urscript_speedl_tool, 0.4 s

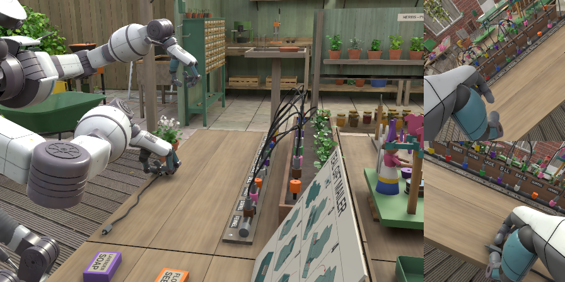R -174 497 1303, 4 98 21, 98 0 -22, 9, tips 24 37 133, 26 79 135, 9 54 93. L -111 265 1669, -1 100 0, -92 -1 39, 9, tips 24 -37 133, 26 -80 135, 9 -54 93. Base. Camera 499, 0 28 96, 100 1 0

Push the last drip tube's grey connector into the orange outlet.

speedl(in_tool([-0.001, 0.000, 0.007, 0.00, 0.00, 0.00]), a=5) # right
rq_move(240) # right
set_thumb([0.000, 0.005, 0.000]) # right
set_index([0.000, -0.010, -0.001]) # right
set_middle([0.000, 0.000, 0.000]) # right
speedl(in_tool([0.000, 0.000, 0.000, 0.00, 0.00, 0.00]), a=5) # left
rq_move(235) # left
set_thumb([0.000, 0.000, 0.000]) # left
set_index([0.000, 0.000, 0.000]) # left
set_middle([0.000, 0.000, 0.000]) # left
set_base([0.000, 0.000, 0.000])
